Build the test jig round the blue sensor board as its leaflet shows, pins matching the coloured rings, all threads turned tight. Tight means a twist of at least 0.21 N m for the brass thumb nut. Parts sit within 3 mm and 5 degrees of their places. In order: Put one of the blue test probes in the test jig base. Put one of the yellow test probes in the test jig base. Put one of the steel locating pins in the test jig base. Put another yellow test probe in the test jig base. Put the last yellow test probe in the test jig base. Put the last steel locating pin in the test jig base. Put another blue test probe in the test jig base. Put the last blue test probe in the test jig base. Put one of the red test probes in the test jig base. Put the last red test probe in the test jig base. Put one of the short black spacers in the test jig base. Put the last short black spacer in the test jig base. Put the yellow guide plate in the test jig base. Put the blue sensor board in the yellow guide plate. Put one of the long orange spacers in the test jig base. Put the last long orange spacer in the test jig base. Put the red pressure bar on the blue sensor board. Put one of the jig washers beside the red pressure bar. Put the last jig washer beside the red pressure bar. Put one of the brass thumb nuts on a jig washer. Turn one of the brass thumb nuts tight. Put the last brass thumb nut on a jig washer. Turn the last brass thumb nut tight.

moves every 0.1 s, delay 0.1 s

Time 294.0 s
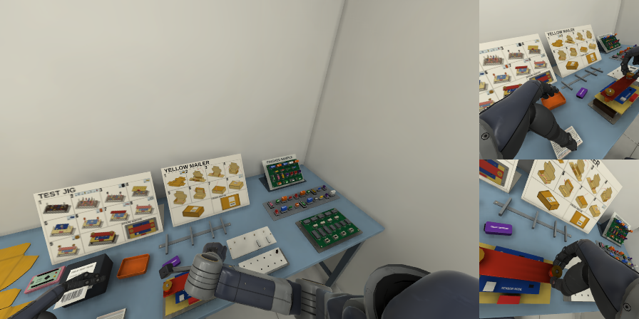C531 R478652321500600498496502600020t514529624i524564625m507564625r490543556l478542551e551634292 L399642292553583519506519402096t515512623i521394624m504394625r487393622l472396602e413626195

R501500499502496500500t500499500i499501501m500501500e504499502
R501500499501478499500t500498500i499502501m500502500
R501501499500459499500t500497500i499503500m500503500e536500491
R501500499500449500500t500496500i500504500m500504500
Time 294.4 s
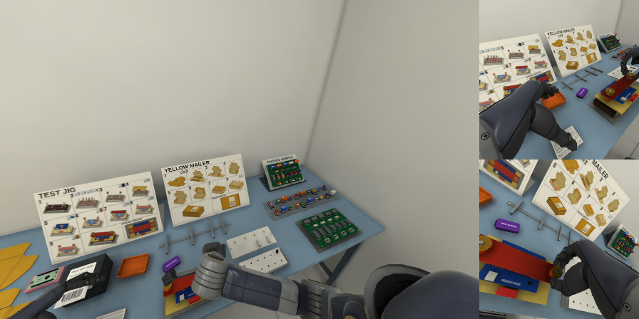C531 R478653321501600500473501596024t514526625i523566626m507566625r490543556l478542551e555634291 L399642292553583519506519402096t515512623i521394624m504394625r487393622l472396602e413626195

R501499499500446501500i500504500m500504500r500498503l501498504e544485509
R501499499500446501500i501503500r500499503l500499503
R502500500499446500500r500498506l501498506
R502500500499446500500r500499504l500499503
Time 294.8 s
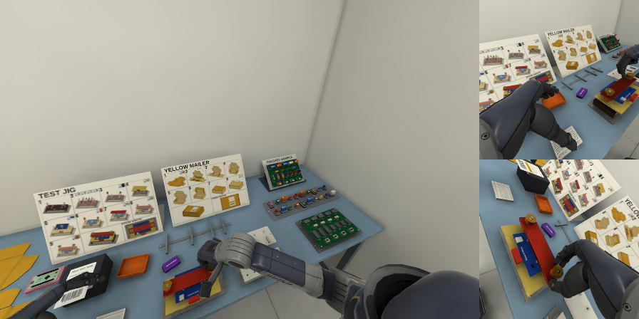C531 R478653321501600501412501547032t514523625i523570626m507570625r490542559l478540554e572628295 L399642292553583519506519402096t515512623i521394624m504394625r487393622l472396602e413626195

R501499500499446501500l500500503
R500498500499446501500t501500500r500500502l500500502
R500497500500446501500r500500502
R500497500500446501500r500500502l501500502
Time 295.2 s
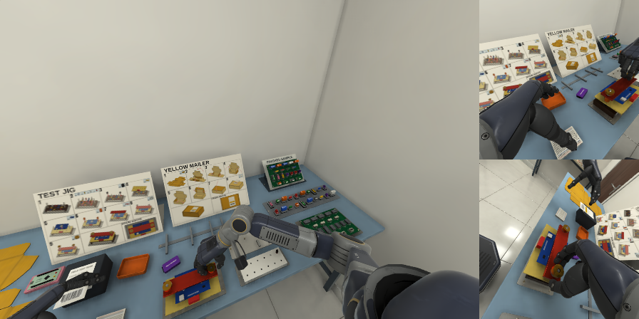C531 R478653321501600501406502467032t515523625i523571626m507570625r490541563l478540558e576612311 L399642292553583519506519402096t515512623i521394624m504394625r487393622l472396602e413626195

R499499500499446501500r500500502
R499499499499446501500l501500501
R500499499500446501500e452477522
R501499499500446500500r500499501
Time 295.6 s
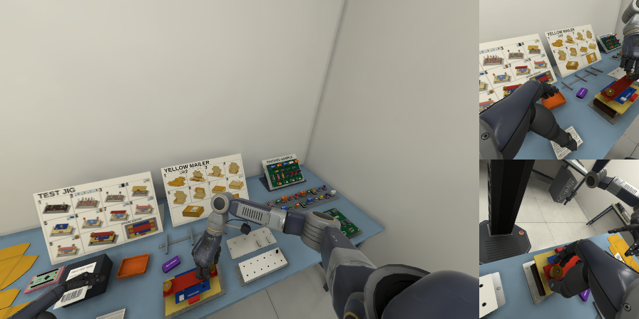C531 R478653321500600500461500408032t515523625i523571626m507570625r490541565l479539559e560604323 L399642292553583519506519402096t515512623i521394624m504394625r487393622l472396602e413626195

R501499499500446500500
R501500499500446500500e452479506
R501500499501449500500e457472506
R501499500500467500500
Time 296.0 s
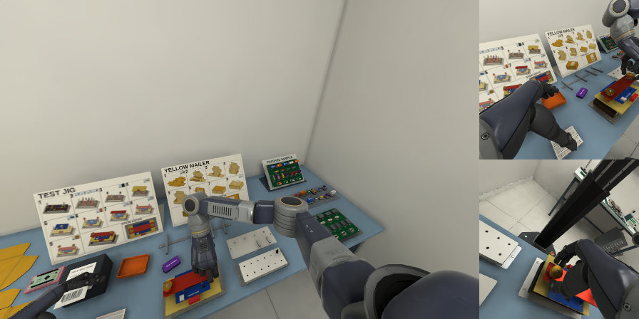C531 R478653321500600500541500409032t515523625i523571626m507570625r490540566l479539559e539594328 L399642292553583519506519402096t515512623i521394624m504394625r487393622l472396602e413626195

R501499500500488500500
hold
Rt500504500i500495500m500497501
Rt500506500i500493500m500495501
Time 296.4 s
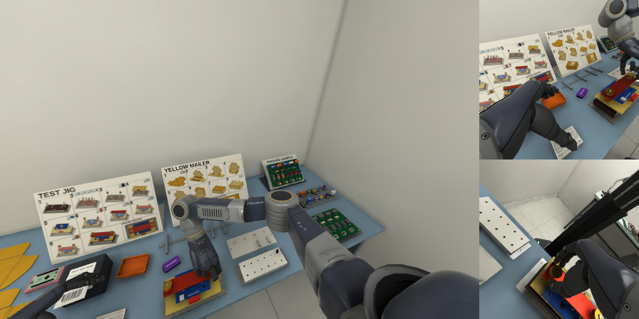C531 R478652321500600500558500419032t515523625i523571626m507570625r490540566l479539559e532589329 L399642292553583519506519402096t515512623i521394624m504394625r487393622l472396602e413626195

Ri500493500m500495500
Rt500505499i500493499m500493499
Rt500500499i500498499m500494499
Rt500503499i500496499m500498499
Rt500510498i499494498m499497498r500501498l500500499
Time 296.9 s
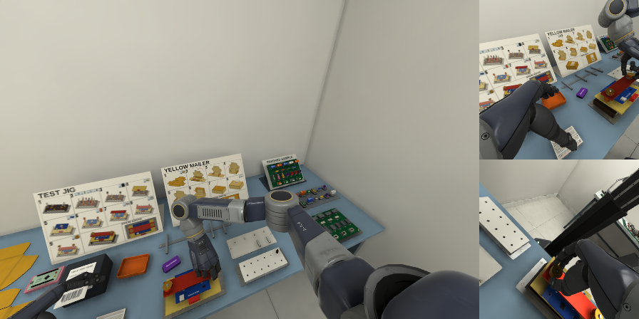C531 R478652321500600500558500418022t515526624i524564626m507563626r490540566l479539559e532589329 L399642292553583519506519402096t515512623i521394624m504394625r487393622l472396602e413626195

Rt501514497i499493498m499496498r500500497l500500497
R501499500500503500500r500500497e501497501
R501499499500521501500i499493498m500495498r500500497l501500497e515502502
R501500499500541501500r500500497
R502500499500551500500t501513497i499492498r500500497l501501498e544517498
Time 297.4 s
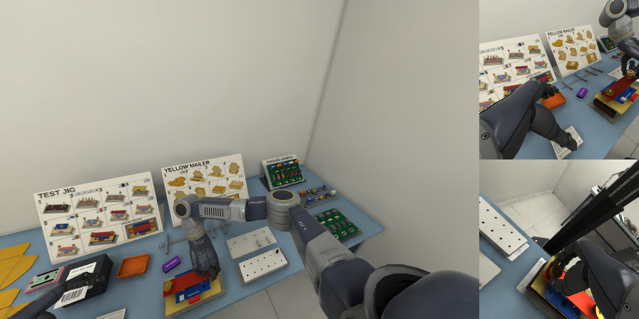C531 R478653321500600500546500411020t515528624i524563626m506564625r490540563l479539556e536590330 L399642292553583519506519402096t515512623i521394624m504394625r487393622l472396602e414626195

R502499499500554500500r500500497l500500498
R501499499500554500500t502514496i498492498m500494498l500500498e551518490
R501500499500554500500t503515496r500501497l500500498
R501500499500554500500t503516495i498491497l500501498e549516481
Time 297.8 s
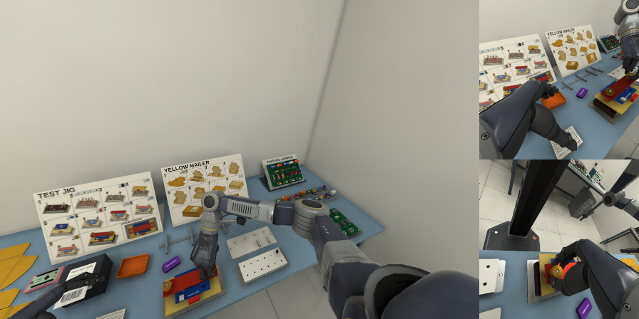C531 R478652321500600500468500405020t514528624i524563626m506564625r490540559l479540554e556597327 L399642292553583519506519402096t515512623i521394624m504394625r487393622l472396602e413626195

R501499499500554500500m500493497
R501499500500551500500r499501499l500501499
R501500500500548501500l500501499e529509480
R501500499500547500500t504516495r500501499
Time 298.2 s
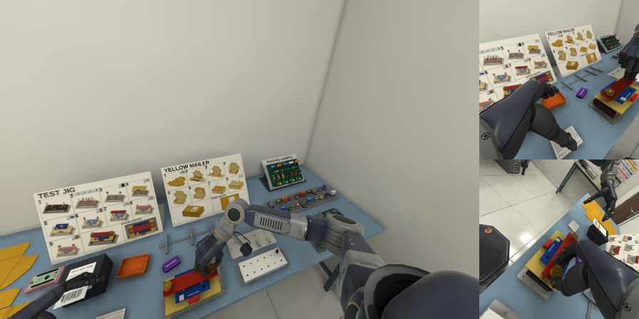C531 R478653321501600500409501458020t514529624i524563626m507564625r490541557l478541552e575604318 L399642292553583519506519402096t515512623i521394624m504394625r487393622l472396602e413626195

R501499499500546500500
R501500499500546500500e499529476
R500499499500548500500t503516496r500501499
R500499499500551500500
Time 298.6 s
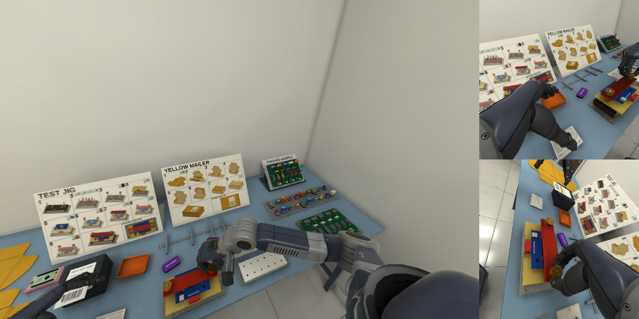C531 R478653321500600500404500526020t515529624i524563626m507564625r490542556l478542551e581612309 L399642292553583519506519402096t515512623i521394624m504394625r487393622l472396602e413626195

R500499500500553500500
R500499500500554499500e452529484
R501499500500555499500
R501499499501550499500e448511499
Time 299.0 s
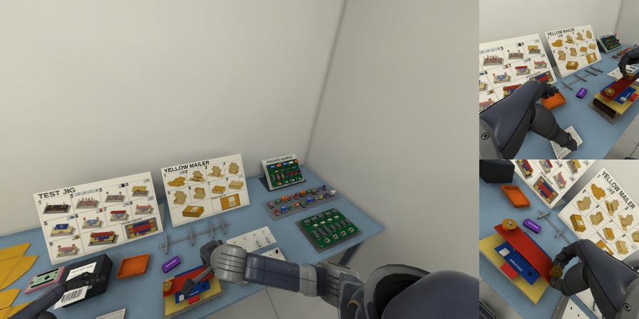C531 R478653321499600499451500587020t514528624i524562625m507564625r490543556l478542551e566628299 L399642292553583519506519402096t515512623i521394624m504394625r487393622l472396602e413626195

R501499499501530498500t505517495
hold
R502499499
hold
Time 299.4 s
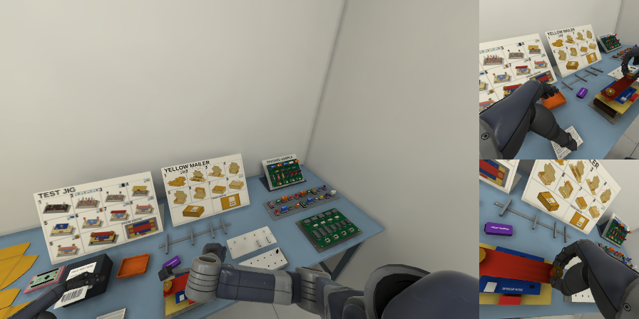C531 R478652321500600500496500600019t515529624i524562625m507564625r490543556l478542551e552630298 L399642292553583519506519402096t515512623i521394624m504394625r487393622l472396602e413626195

Rt502511497i499494498m499495498
hold
Rt501505499i499497499m500498499
Rt501500500i499500500m501500500
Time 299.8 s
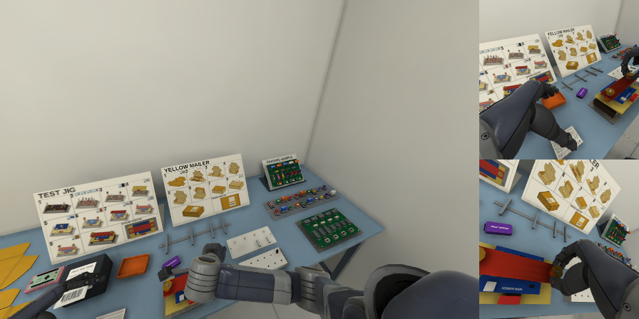C531 R478653321501600500496500600019t516529624i524562625m506564625r490543556l478542551e552630298 L399642292553583519506519402096t515512623i521394624m504394625r487393622l472396602e413626195

R502500500499486500500t500499500i500501500m501501500
R502500500499464500500t500498500i500503500m500503500e537495498
R502499499500450500500t500497500i500504500m500504500
R502500499500446501500t499496500i500506500m500505500r500499502l500499502e550478511
